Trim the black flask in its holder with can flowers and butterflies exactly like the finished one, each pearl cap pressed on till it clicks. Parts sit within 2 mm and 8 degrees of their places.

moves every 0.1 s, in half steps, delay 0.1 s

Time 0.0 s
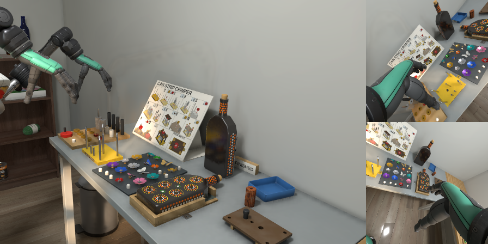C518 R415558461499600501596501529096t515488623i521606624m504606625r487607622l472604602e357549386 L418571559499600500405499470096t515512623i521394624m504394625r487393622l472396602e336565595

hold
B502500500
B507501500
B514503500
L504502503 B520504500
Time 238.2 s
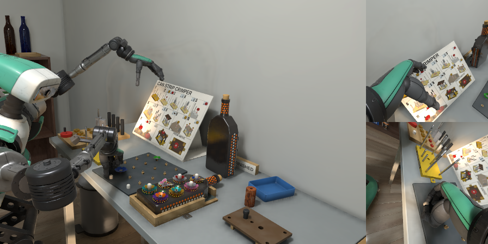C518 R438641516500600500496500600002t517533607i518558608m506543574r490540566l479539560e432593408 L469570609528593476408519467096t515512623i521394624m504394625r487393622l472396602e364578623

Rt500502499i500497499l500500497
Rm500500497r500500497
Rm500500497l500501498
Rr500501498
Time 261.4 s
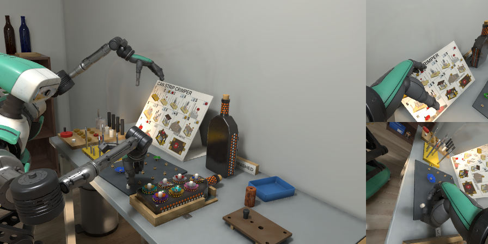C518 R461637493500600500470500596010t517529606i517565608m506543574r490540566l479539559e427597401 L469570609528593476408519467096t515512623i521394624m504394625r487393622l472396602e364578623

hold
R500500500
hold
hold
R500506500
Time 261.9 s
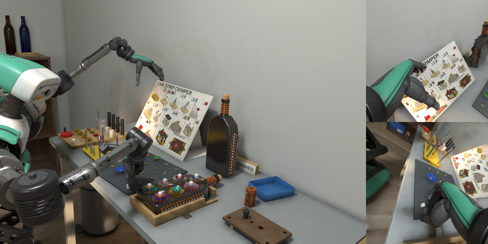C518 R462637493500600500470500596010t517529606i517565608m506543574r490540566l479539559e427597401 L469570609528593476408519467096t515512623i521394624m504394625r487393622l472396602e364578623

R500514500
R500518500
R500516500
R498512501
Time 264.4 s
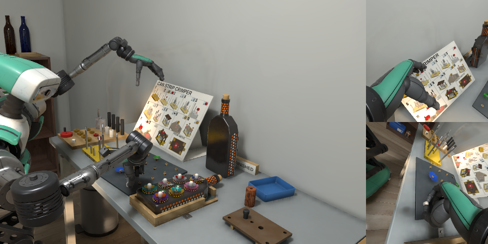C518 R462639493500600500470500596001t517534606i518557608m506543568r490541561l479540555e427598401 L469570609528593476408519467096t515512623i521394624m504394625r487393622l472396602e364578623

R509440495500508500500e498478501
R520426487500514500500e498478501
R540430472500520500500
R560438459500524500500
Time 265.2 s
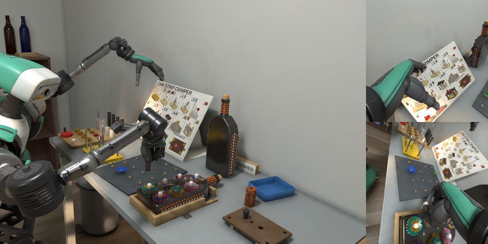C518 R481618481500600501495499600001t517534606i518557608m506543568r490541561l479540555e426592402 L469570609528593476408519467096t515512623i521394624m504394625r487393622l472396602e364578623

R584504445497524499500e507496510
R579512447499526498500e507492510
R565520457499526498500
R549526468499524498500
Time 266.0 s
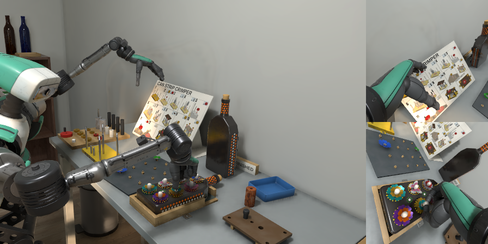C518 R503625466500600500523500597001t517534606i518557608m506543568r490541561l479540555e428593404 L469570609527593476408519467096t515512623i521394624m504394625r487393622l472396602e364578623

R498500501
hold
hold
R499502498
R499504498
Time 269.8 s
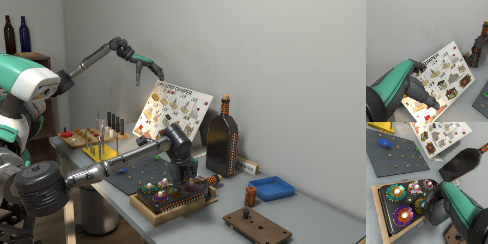C518 R503625467500600500522500597000t517540607i519552608m506543574r490541566l478539559e428593404 L469570609528593476408519467096t515512623i521394624m504394625r487393622l472396602e364578623

R499518498t502513492i503486491m500500497r500500498l501500498
R499522498t504523483i505478482m500500497r500500497l500500497
R501528497t506529476i507474475m500500497r499500497
R501530497i507475477m500500497r499500497l500500498
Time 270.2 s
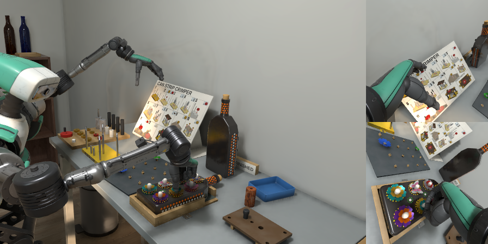C518 R503626467501600500523499597000t517541605i520550606m506543571r491541563l479540557e428594404 L469570609528593476408519467096t515512623i521394624m504394625r487393622l472396602e364578623

R501534497t506528477m500500497r500500497l501501498
Rm500500497l501501498
R502534499m500500497r500501497l500501498
R502530499m500500497l500500498
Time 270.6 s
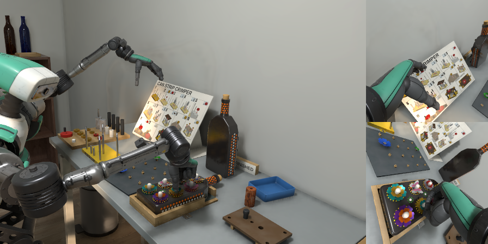C518 R503626467501600501523499597000t517541605i520551606m506543567r490541560l479540554e428594404 L468570609528593476408519467096t515512623i521394624m504394625r487393622l472396602e364578623

R502522499m500500497r500501497l500500498
R502514499m500501498l500501498
R500506500r500501498
R500502500t505525480i506477480r500501500
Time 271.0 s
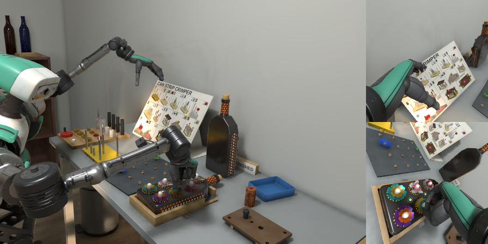C518 R503626467500600500523500597000t517541605i519551606m506544564r490542557l478541551e428594404 L469570609528593476408519467096t515512623i521394624m504394625r487393622l472396602e364578623

R500500500t503512491i502490491m500499503r500498502l501499503
R500496500t501495500i499508499m500499507r500499505l501497505
R500490500t501487501i498514501m500500506r500499508l500499504
R500486500t500487502i498513502m500500506l500499503
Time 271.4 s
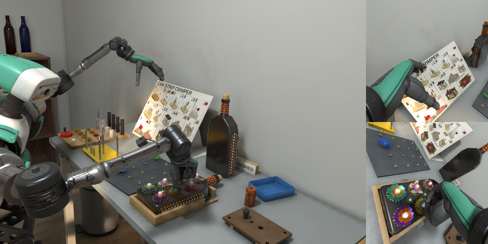C518 R503625467500600500522500597000t518540604i519554605m507543568r490540560l479539555e428594404 L469570609528593476408519467096t515512623i521394624m504394625r487393622l472396602e364578623

Rm500500505r500500504
Rl500500502
Rl500500502
hold
Rl500500502
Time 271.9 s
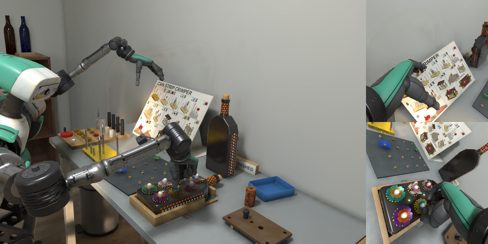C518 R503624467500600500522500597011t517529606i518565608m507543574r490540566l478539558e429593404 L469570609528593476408519467096t515512623i521394624m504394625r487393622l472396602e364578623

Rt499497500i499503500
R499494498t499491502i499509500
R500486500t499491500i499509500
R498474501
R497466506500504500500t500498499e499482503
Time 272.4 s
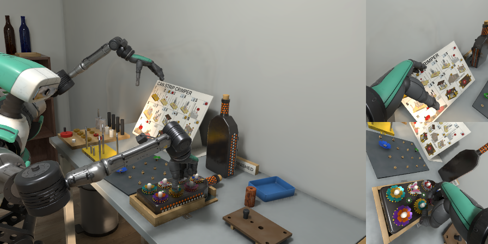C518 R503622467500600500522500597022t517521607i517573608m507543574r490540566l478539560e429593404 L469570609528593476408519467096t515512623i521394624m504394625r487393622l472396602e364578623

R485460524500514500500
R474456545500522500500
R465462563500524500500
R459472576500522500500
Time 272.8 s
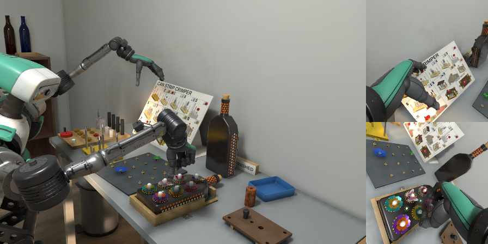C518 R500614472500600500531500595025t517519606i517575608m507543574r490540566l478539560e428590404 L469570609528593476408519467096t515512623i521394624m504394625r487393622l472396602e364578623

R455480582500522500500
R455486582502522499500e505482513
R453492583502520499500e508478519
R453496583500520500500e509474522
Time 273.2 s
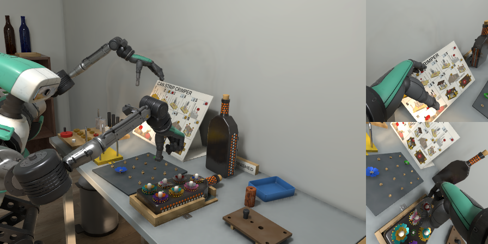C518 R491610488500600500546500589025t517519606i517575608m507543574r490540566l478539560e429586406 L469570609527593476408519467096t515512623i521394624m504394625r487393622l472396602e364578623

R457504577501522502500
R463502567503522501500
R471508549502520499500
R481510533500516500500
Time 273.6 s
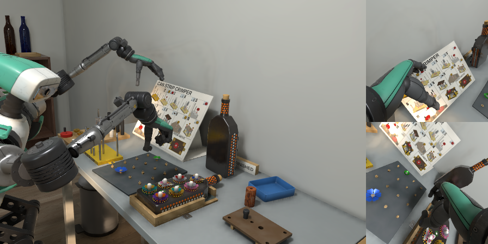C518 R482610505500600500559500581025t517519606i517575608m507543574r490540566l478539560e431582411 L469570609528593476408519467096t515512623i521394624m504394625r487393622l472396602e364578623

R490508516500510500500
hold
R500500500
hold
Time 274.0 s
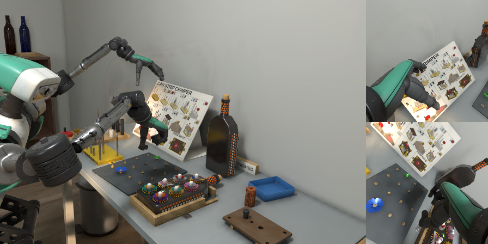C518 R480612509500600500565500576025t517519606i517575608m507543574r490540566l478539560e432581413 L469570609528593476408519467096t515512623i521394624m504394625r487393622l472396602e364578623

hold
hold
hold
hold
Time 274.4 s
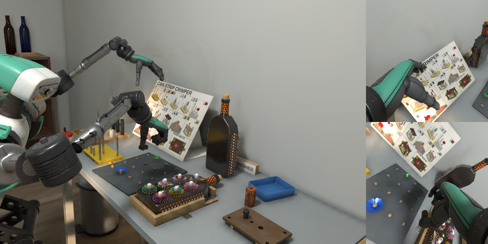C518 R480611509500600500565500576025t517519606i517575608m507543574r490540566l478539560e432581413 L469570609528593476408519467096t515512623i521394624m504394625r487393622l472396602e364578623

hold
hold
hold
hold
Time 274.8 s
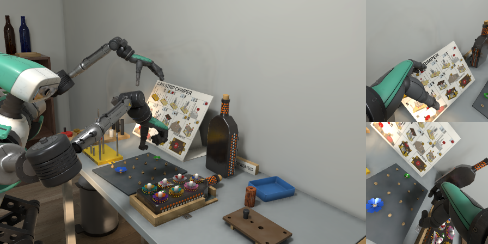C518 R480611509500600500565500576025t517519606i517575608m507543574r490540566l478539560e432581413 L469570609528593476408519467096t515512623i521394624m504394625r487393622l472396602e364578623

done
